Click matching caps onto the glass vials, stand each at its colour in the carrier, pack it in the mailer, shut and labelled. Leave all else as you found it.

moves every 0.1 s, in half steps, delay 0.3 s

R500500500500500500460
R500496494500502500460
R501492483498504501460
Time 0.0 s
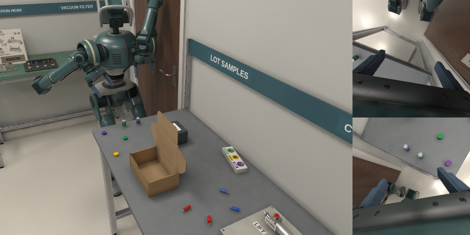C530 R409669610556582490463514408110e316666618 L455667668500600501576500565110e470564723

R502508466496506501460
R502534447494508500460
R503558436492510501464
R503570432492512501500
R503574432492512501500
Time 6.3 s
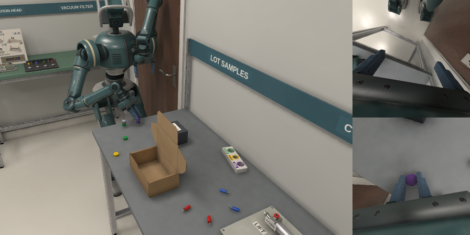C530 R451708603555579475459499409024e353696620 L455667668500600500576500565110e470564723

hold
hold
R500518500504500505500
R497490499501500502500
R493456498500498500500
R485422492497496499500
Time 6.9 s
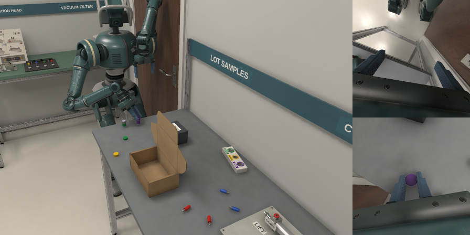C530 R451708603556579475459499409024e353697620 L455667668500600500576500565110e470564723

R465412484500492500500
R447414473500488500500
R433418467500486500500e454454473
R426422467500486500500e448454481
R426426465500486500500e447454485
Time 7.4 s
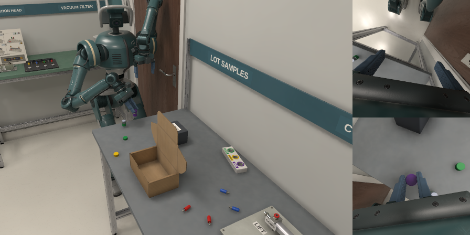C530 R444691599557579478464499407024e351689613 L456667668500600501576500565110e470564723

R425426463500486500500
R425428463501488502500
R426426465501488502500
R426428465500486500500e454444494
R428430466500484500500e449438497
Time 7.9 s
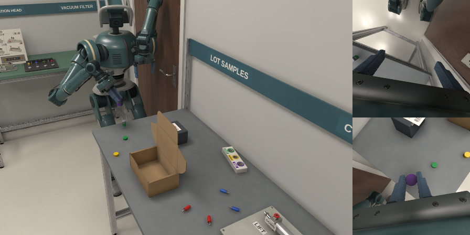C530 R424670590559579485476499403024e337676609 L455667668500600501576500565110e470564723

R441444473500488500500e453442503
R458460480500492500500e461450504
R480480490e478470503
hold
R500500500
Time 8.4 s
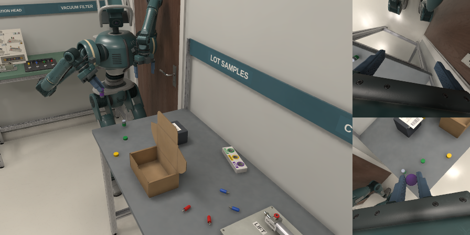C530 R408653583561579492488499401024e325662609 L455667668500600501576500565110e470564723

hold
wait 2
B500499501
B499498502
B499496502
B499495503
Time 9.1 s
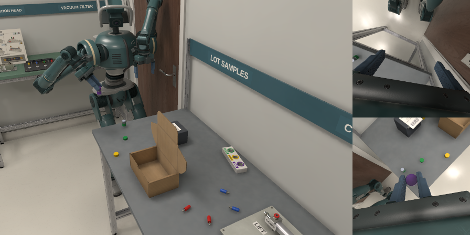C530 R407652582561579492488499401024e324661609 L455667668500600501576500565110e470564723

B498494505
B498493506
B498491506
B497490506
B497490507
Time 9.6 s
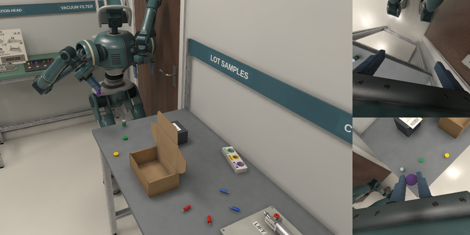C530 R406652581561579493489500401024e323661606 L454667667500600501575500566110e467564723

B497490508
B497490508
B497491507
B498491506
B498491506
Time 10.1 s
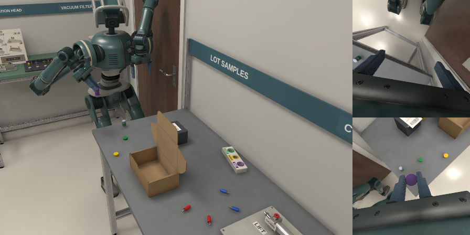C530 R405652579561579495492499400024e321661602 L450667666500600501573500568110e462564722

B498492506
B498493505
B498495504
B499496503
B499497502
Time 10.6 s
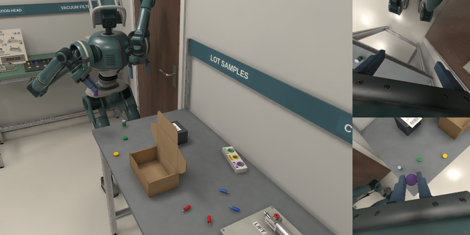C530 R404653577561579496494500400024e319661598 L447667665500600501572500570110e457564722

hold
hold
B500499501
R502500499 B499497503
B499495504
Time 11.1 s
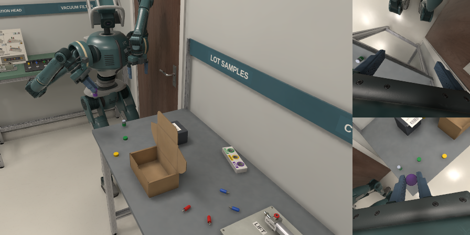C530 R403652576561579496495500400024e318661597 L446667665500600501571500570110e456564721

B498493505
B498492506
B498491506
B497491506
B497490507
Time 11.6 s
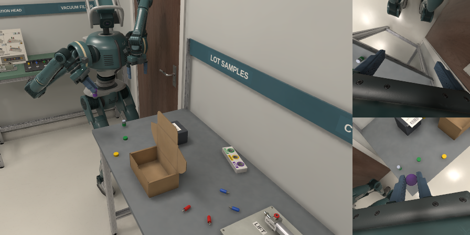C530 R403652575561579497496499400024e318661595 L444667665500600501570500571110e453564721

B497490508
B497490508
B497490507
B498491506
B498492506
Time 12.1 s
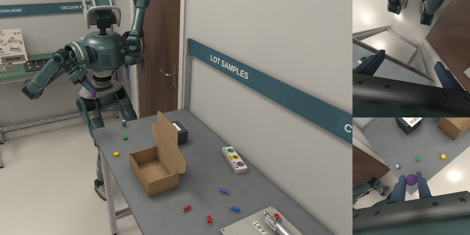C530 R402652573561579499499499400024e316661590 L441667663500600501568500573110e448564720

B498492506
B498493505
B498494504
B499496503
B499497502
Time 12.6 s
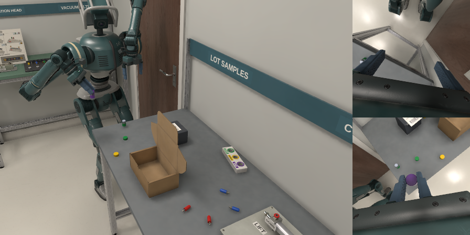C530 R401652571561579500501499400024e315661586 L438667662500600501567500574110e444564719

hold
hold
B500499502
B499497503
B499495504
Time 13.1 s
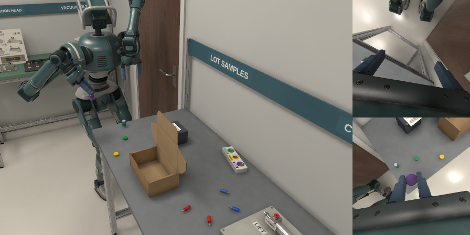C530 R400652570561579501502500400024e314661585 L436667662500600501566500575110e443564719

B498493504
B498492505
B498491506
B497491507
B497490507
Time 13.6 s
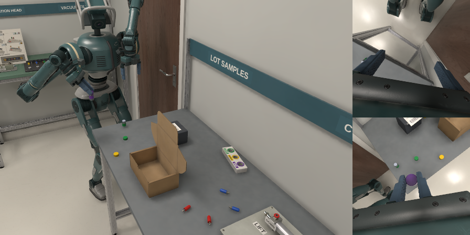C530 R400652569561579501503499400024e314661583 L435667661500600501565500576110e440564718

B497490507
B497490508
B497490508
B498491507
B498491506
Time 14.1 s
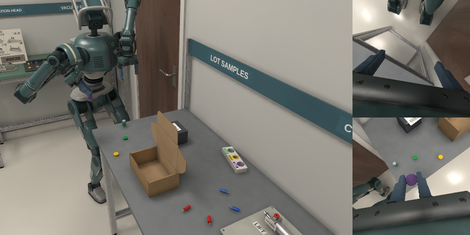C530 R399652567561579503506499400024e312661578 L431667660500600501563500577110e435564717

B498492506
B498493505
B498495504
B499496503
B499497502
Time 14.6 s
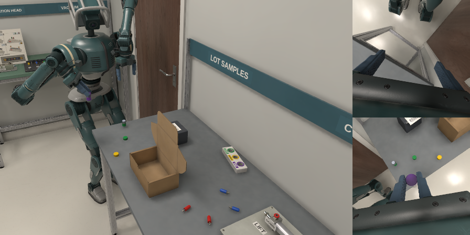C530 R398652565561579505508500400024e311661574 L428667658500600501561500579110e431564716

hold
hold
B500498501
B499496503
B499495504
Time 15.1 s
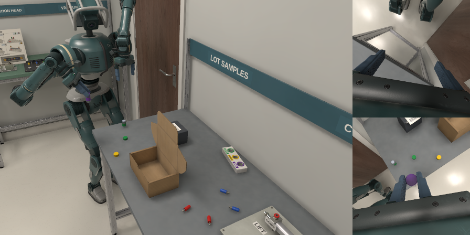C530 R398652564561579505509500400024e311661573 L427667658500600501561500579110e429564715

B498494505
B498493505
B497492506
B497491507
B497490507
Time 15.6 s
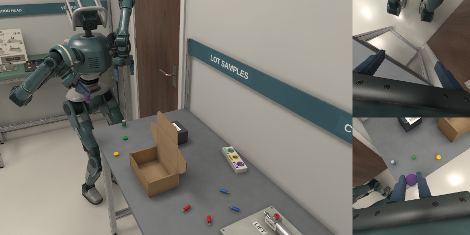C530 R397652563561579506510499401024e310661570 L426667657499600501560500580110e427564715

B498490507
B498490507
B497490507
B497490507
B497491507
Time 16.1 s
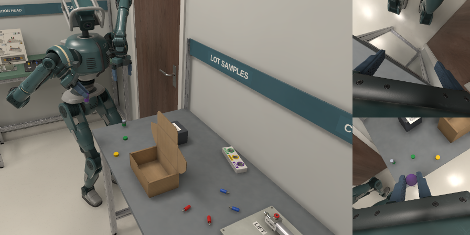C530 R396652561561579507513499401024e309661566 L422667656500600501558500582110e422564713

B498492506
B498493505
B499494504
B499496503
B499498502
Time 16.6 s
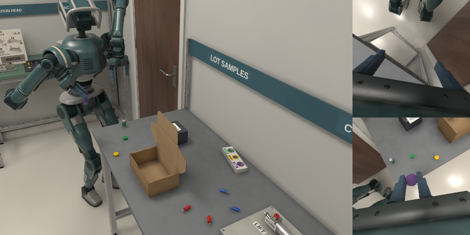C530 R396652559560579509515499401024e308661562 L419667654500600500556500583110e418564711

hold
B500499501
B500498501
B499496502
B498495503
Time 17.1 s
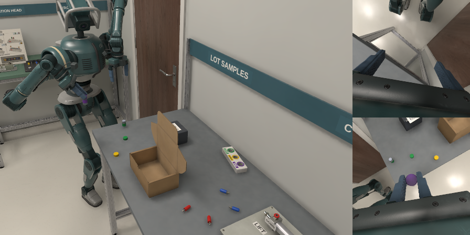C530 R395652558560579509516499401024e308661561 L418667654500600500555500584110e417564711

B498494505
B498493506
B498492506
B498491506
B497490507
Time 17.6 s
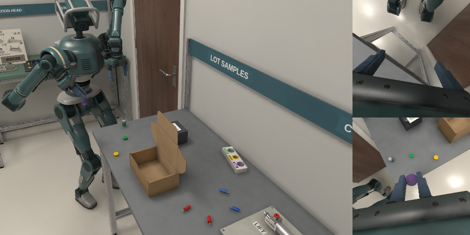C530 R395652557560579510517499401024e308661558 L417667653500600500554500584110e414564710

B497490507
B497490507
B498490507
B497490508
B497491507
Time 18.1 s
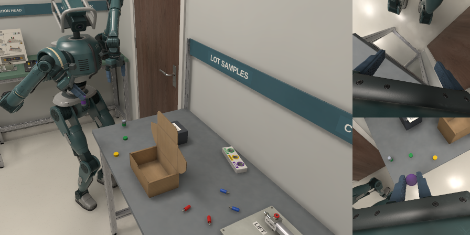C530 R394652555560579512519499402024e307661553 L414667651500600500552500585110e409564708

B498492506
B498493505
B498494505
B499495504
B499496502
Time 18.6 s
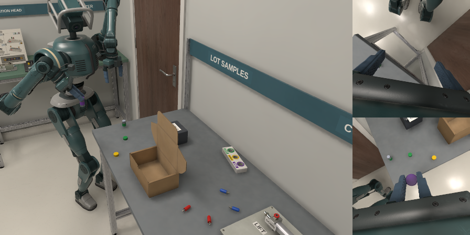C530 R394652552560579513522499402024e307661549 L411667649500600500550500587110e405564706

hold
B500499501
B500499501
B499498502
B499496503
